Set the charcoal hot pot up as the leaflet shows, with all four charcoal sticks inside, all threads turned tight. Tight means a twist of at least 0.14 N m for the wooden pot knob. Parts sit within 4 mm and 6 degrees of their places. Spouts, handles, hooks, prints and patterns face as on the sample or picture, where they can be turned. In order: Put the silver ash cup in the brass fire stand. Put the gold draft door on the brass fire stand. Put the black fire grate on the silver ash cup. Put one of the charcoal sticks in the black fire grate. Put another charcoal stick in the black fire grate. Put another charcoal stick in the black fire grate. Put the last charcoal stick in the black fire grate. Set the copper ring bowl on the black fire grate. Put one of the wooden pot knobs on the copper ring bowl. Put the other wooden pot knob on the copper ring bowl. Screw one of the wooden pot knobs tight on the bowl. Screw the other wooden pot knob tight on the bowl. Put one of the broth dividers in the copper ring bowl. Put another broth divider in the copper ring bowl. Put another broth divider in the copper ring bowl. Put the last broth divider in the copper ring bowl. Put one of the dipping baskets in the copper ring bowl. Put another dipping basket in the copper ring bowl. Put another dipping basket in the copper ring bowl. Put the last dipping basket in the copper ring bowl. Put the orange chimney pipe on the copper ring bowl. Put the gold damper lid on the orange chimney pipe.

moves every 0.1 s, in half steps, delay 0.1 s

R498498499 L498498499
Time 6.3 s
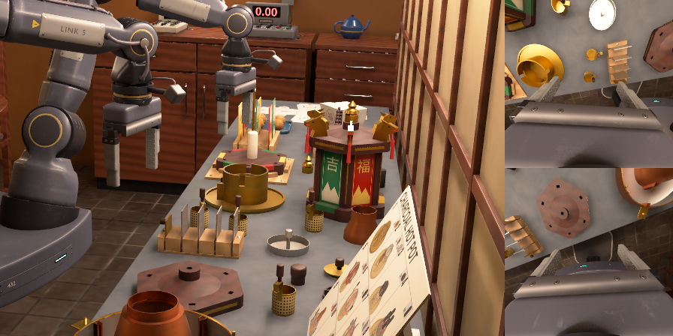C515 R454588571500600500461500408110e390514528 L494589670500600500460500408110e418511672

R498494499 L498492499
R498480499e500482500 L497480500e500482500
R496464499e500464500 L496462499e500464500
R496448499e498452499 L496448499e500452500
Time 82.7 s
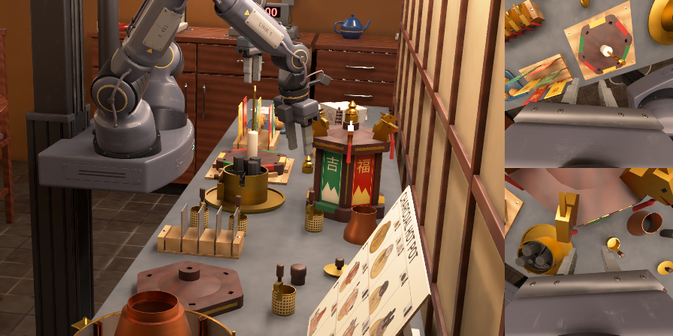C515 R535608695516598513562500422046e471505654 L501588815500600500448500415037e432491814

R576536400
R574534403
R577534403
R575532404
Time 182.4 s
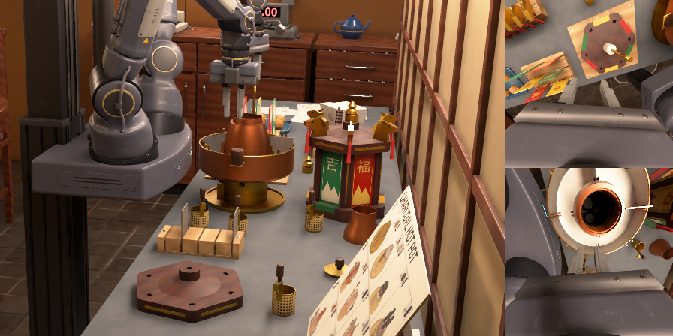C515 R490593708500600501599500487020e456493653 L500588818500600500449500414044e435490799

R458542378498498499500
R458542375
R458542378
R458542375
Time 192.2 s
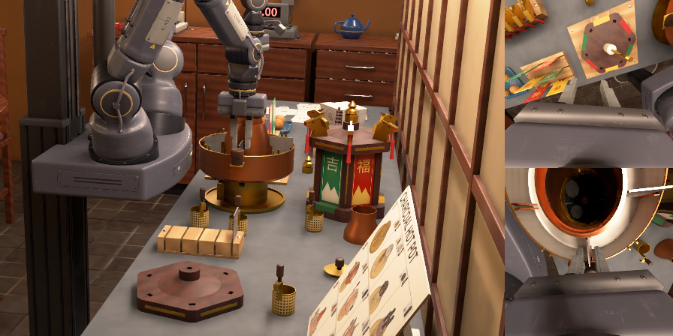C515 R497607704501600500599499486020e467498654 L500588818500600500449500414044e435490799

R499444482
R498464463
R497490439500498503500
R497512423
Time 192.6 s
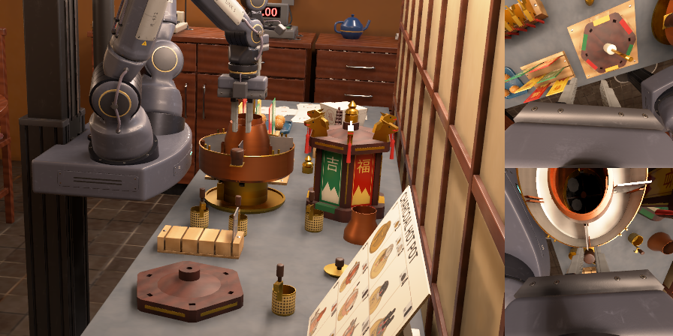C515 R497598700501600500599499486020e458495649 L500588818500600500449500414044e435490799

R499526405
R495534389
R497536378
R497538378
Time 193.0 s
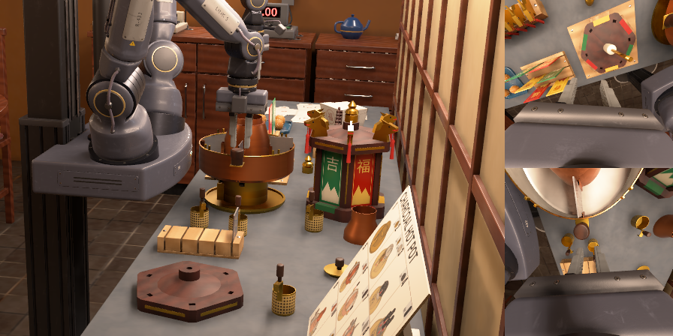C515 R497602682499600501599501487020e451494642 L500588818500600500449500414044e435490799

R497538378498498499500
R497536378
R498534386
R499528405
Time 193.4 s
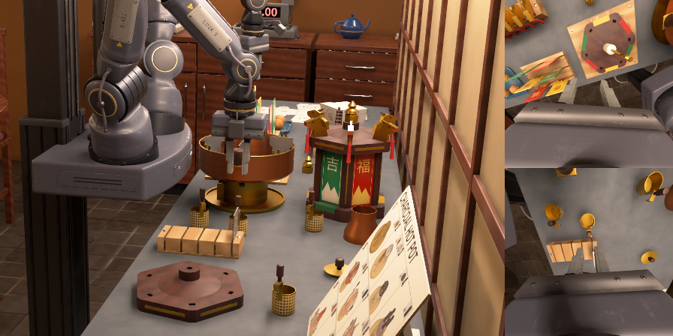C515 R496611653500600501599500488020e446495637 L500588818500600500449500414044e435490799

R498528432
R497530455
R497526478
hold
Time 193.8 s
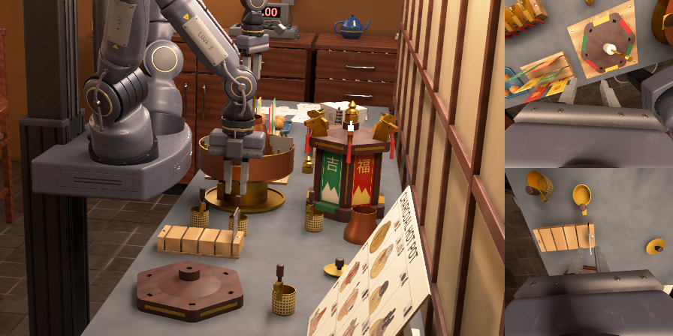C515 R496617641500600501599500488020e447498633 L500588818500600500449500414044e435490799

hold
R499498502
hold
hold
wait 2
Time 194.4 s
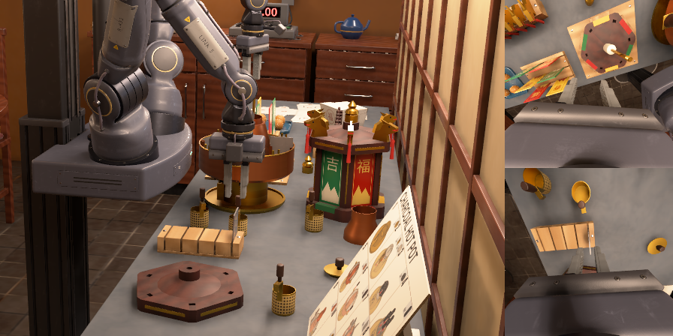C515 R496619640500600500599500488020e449498632 L500588818500600500449500414044e435490799

R499500502
hold
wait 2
R499518502
R502536501500498500500e529520482
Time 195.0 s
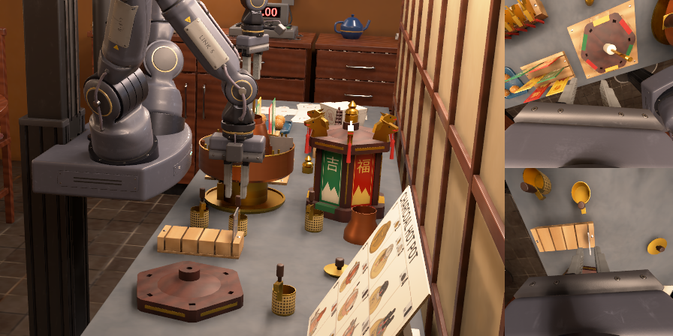C515 R497619640500600500599500488020e449499632 L500588818500600500449500414044e435490799

R502546501
R500546500
R497542500
R497536500
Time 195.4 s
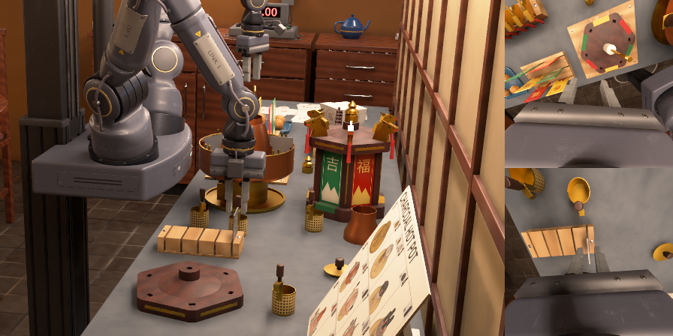C515 R497629641500600500599500489020e456503629 L500588818500600500449500414044e435490799

R497522500
hold
hold
hold
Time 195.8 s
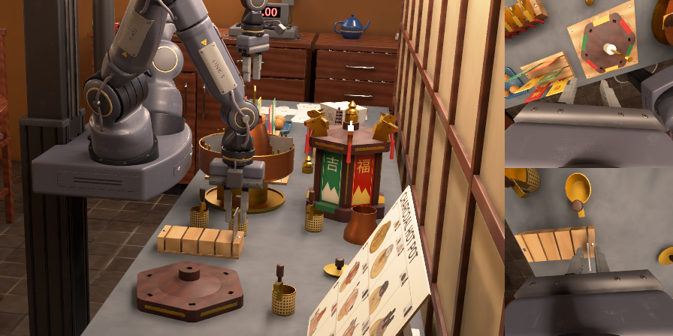C515 R497633641500600500599500489020e460506628 L500588818500600500449500414044e435490799

R500498500501500498480
hold
hold
hold
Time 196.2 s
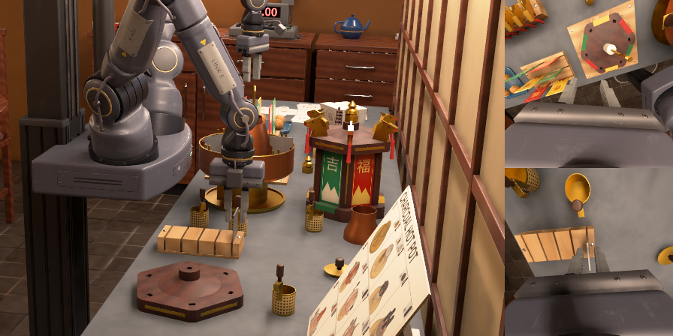C515 R497632641500600501599500489013e460506628 L500588818500600500449500414044e435490799

hold
hold
R500496500
R500476500
R500450500
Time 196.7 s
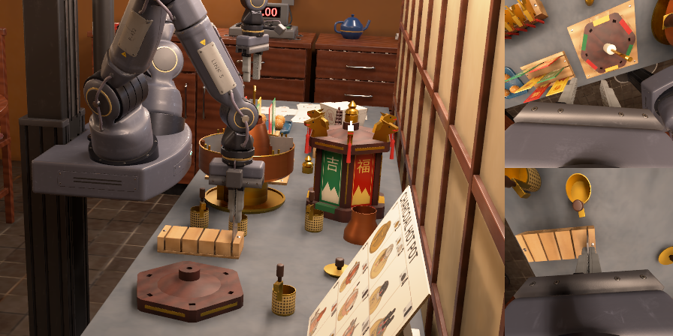C515 R497632641500600501599500489001e460506628 L500588818500600500449500414044e435490799

R499424502498502499500
R498410506498504499500
R494404523500512500500
R490404545501522498500
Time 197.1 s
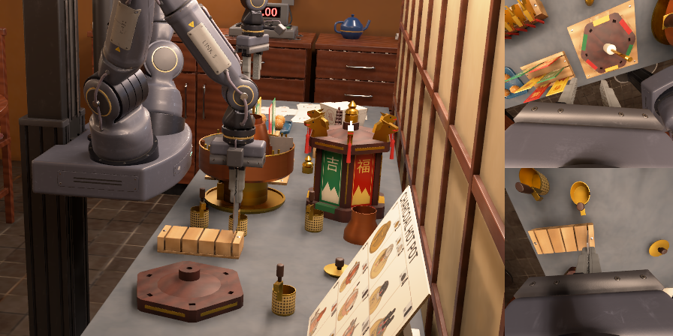C515 R497619641500600500599500487001e449499631 L500588818500600500449500414044e435490799

R483410570500536500500
R478418590500546500500
R477424604500554500500
R477430609502558501500
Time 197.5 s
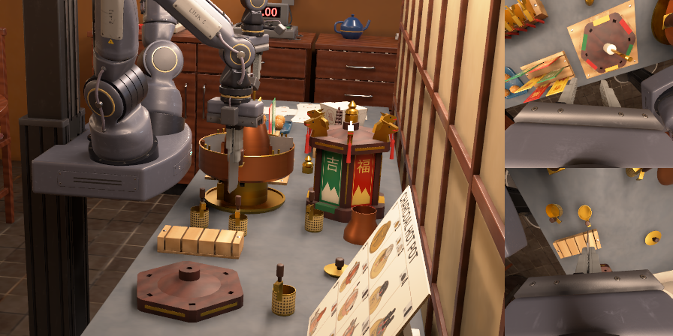C515 R495603651500600500595500469001e435492640 L500588818500600500449500414044e435490799

R476436611502558501500
R476442614502560501500
R474452620500562500500
R473462621502564501500
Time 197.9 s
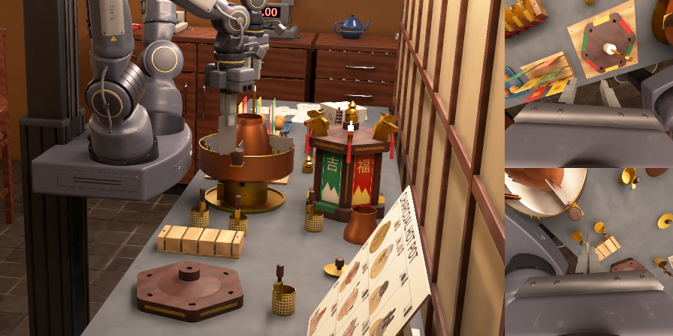C515 R489587677501600500571500430001e429491643 L500588818500600500449500414044e435490799

R473466624503566500500
R474470627503566500500
R475474625502564501500
R475476623502564501500
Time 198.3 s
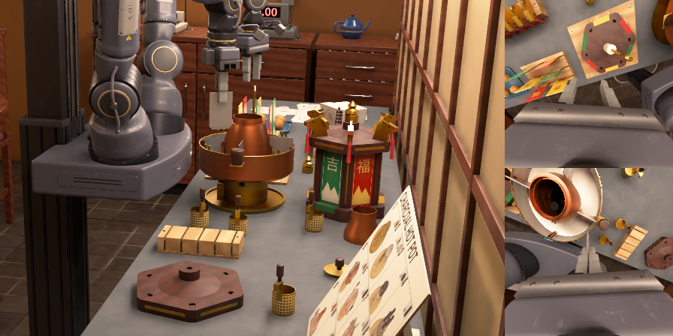C515 R484580702501600500533500406001e439491645 L500588818500600500449500414044e435490799

R478482605502556501500
R483492583501544498500
R487512556500530500500
R491532534502518501500
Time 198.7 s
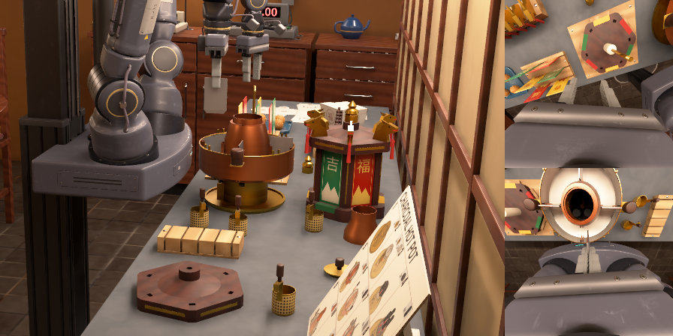C515 R480576724501600500495500400001e452491656 L500588818500600500449500414044e435490799

R497552513503510500500
R498566503
R497566498500500500500e535512517
R498552499
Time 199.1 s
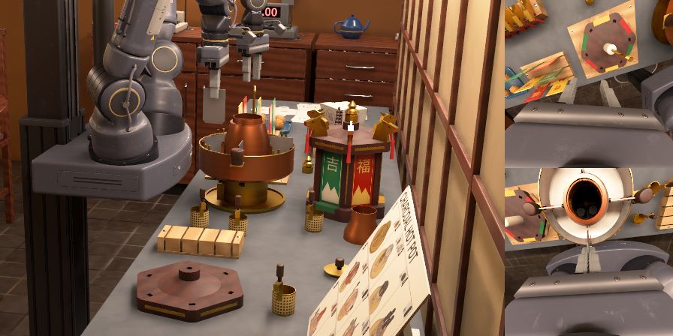C515 R479586729501600500485500401001e458492662 L500588818500600500449500414044e435490799

R498528499
R498510499
hold
hold
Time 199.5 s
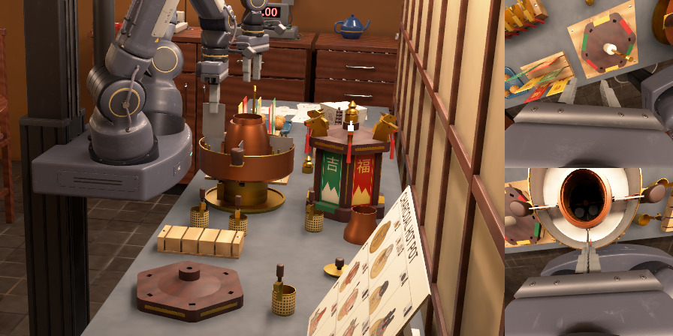C515 R479593729500600500486500401001e462493664 L500588818500600500449500414044e435490799

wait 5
R498498496
hold
hold
hold
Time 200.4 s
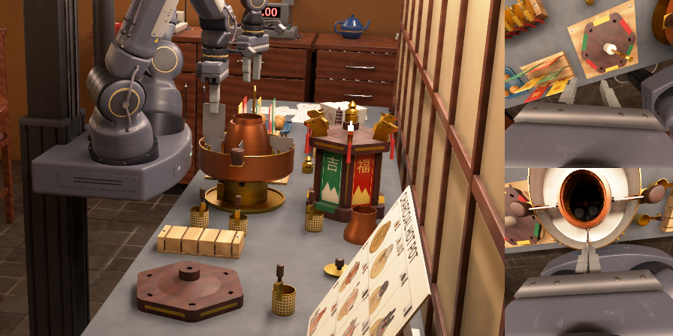C515 R479593728500600500486500401001e462493664 L500588818500600500449500414044e435490799

R496506499501500498500
R496516499501500496500
R496522499
R497526498
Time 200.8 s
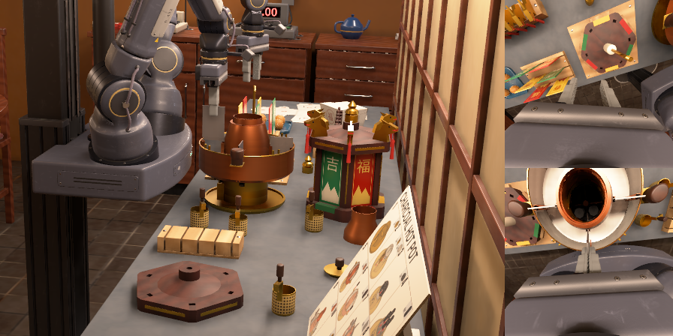C515 R479595728502600500486501401001e462493664 L500588818500600500449500414044e435490799

R498536499
R498546499
R497552498
R497552498
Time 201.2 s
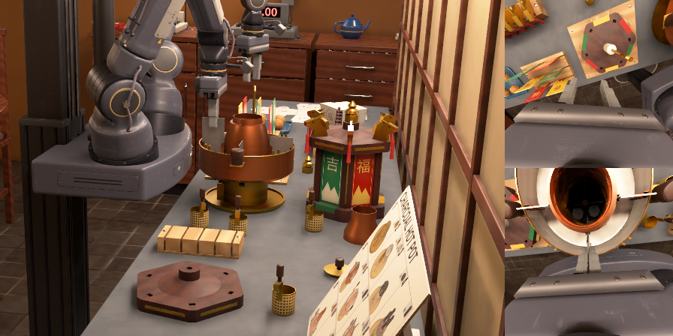C515 R479604728502600500486500401001e466495668 L500588818500600500449500414044e435490799

R498542499
R498526499
R498514499
hold
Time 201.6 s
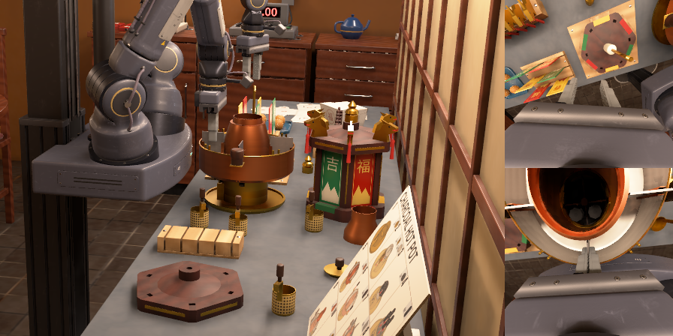C515 R479612728502600500486501401001e470497674 L500588818500600500449500414044e435490799

hold
hold
hold
R498498499
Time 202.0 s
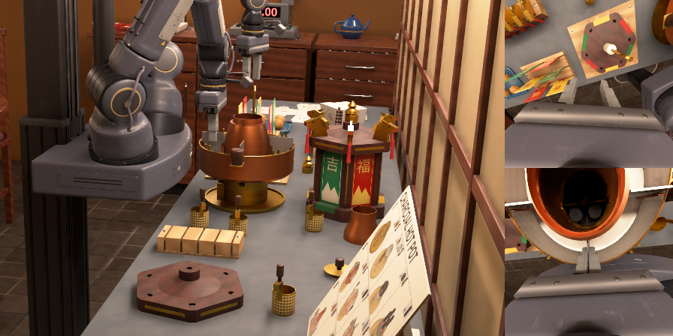C515 R478612729502600500486501401001e471497674 L500588818500600500449500414044e435490799

hold
hold
hold
R498500499500500500535
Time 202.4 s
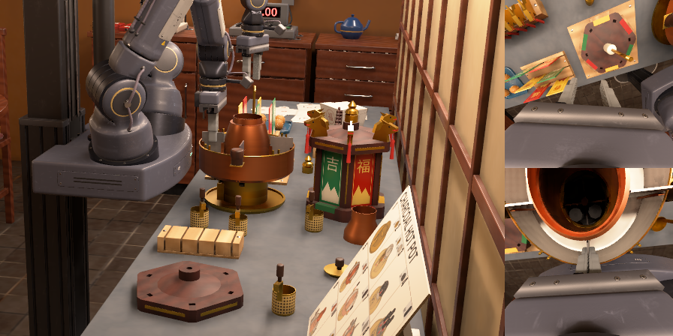C515 R479612729502600500486501401001e471497674 L500588818500600500449500414044e435490799

hold
hold
hold
hold
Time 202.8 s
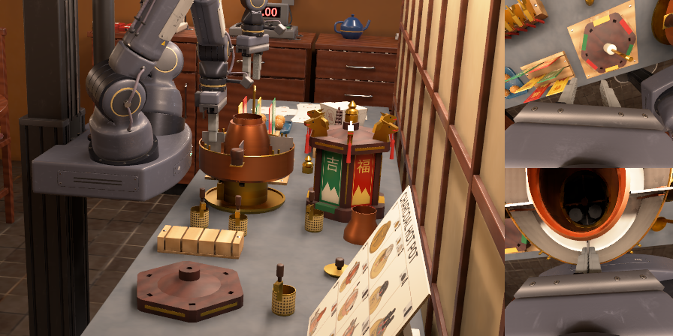C515 R479612729502600500486500401001e471497674 L500588818500600500449500414044e435490799

hold
hold
R497498498
hold
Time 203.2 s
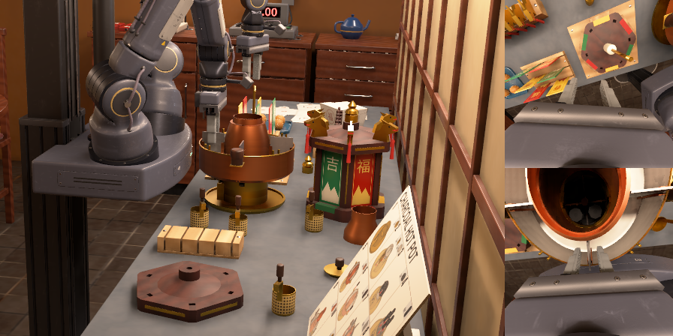C515 R479612729502600500486500401030e471497674 L500588818500600500449500414044e435490799

hold
R498496499
R498478499
R500456497
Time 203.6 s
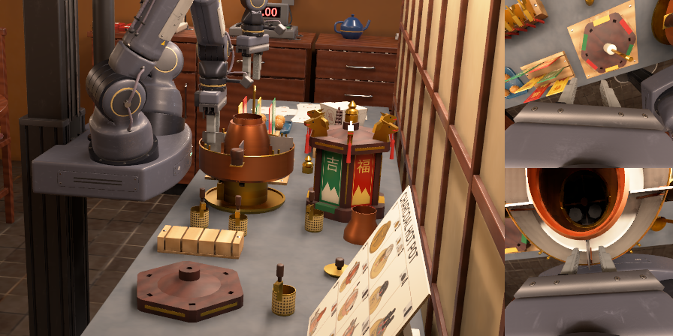C515 R478611728502600500486500401036e470497674 L500588818500600500449500414044e435490799

R499436494
R501430486
R507442465
R514464440
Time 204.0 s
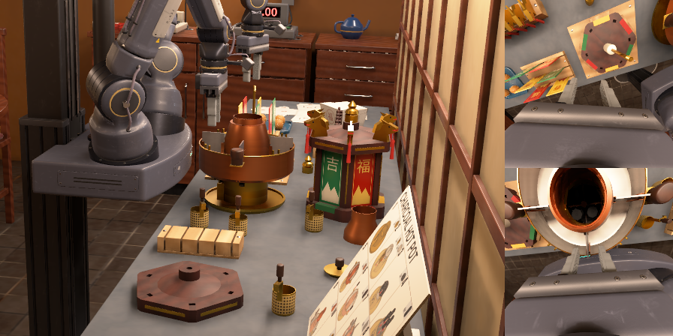C515 R479599727502600500486501401036e464494666 L500588818500600500449500414044e435490799

R520488414499502502500
R527502394499504502500
R531512380
R531516377500504500500
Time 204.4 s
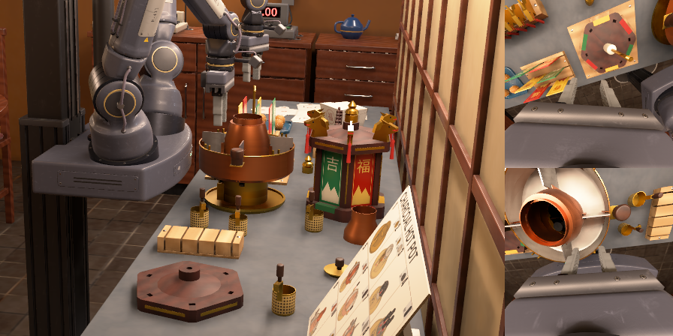C515 R483596711501600500485500401036e455492654 L500588818500600500449500414044e435490799

R532520372500504500500
R532522375500504500500
R534534376
R532544382499502502500
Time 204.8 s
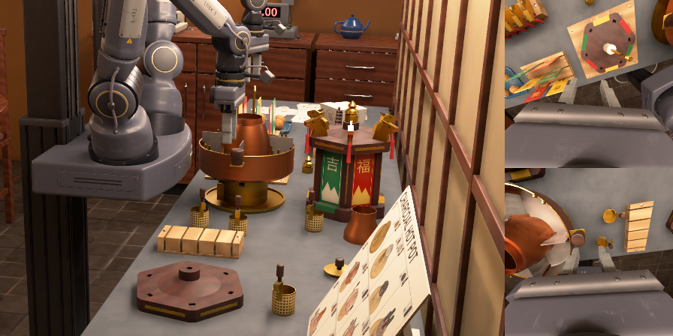C515 R490600686501600501482501402036e445492644 L500588818500600500449500414044e435490799

R527552394499502502500
R524554415
R516552441498502499500
R509544466e536518483
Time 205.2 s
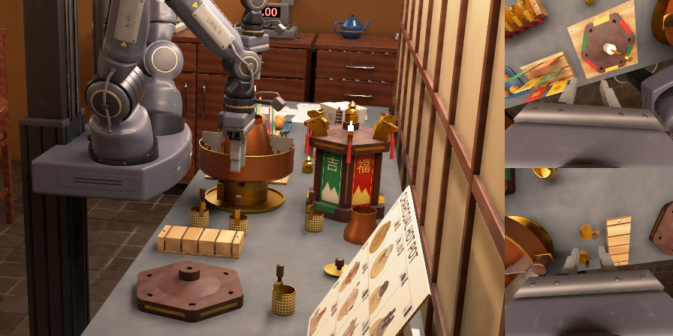C515 R497612662500600501481501402036e448495640 L500588818500600500449500414044e435490799

R503526487
R501510496
hold
hold
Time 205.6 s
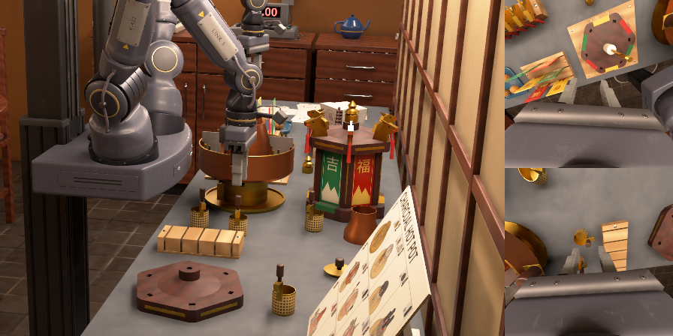C515 R498617660500600501480501402036e453497637 L500588818500600500449500414044e435490799

hold
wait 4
R496518502
R495538503498502499500
R495548503
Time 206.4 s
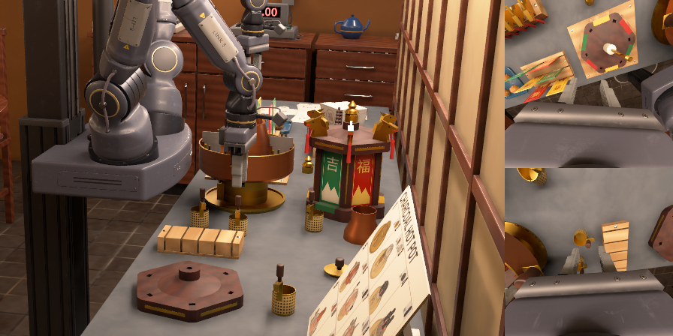C515 R498618660500600500480500402036e454498637 L500588818500600500449500414044e435490799

R499546502
R500542500500500500500
R498536499
R498522499
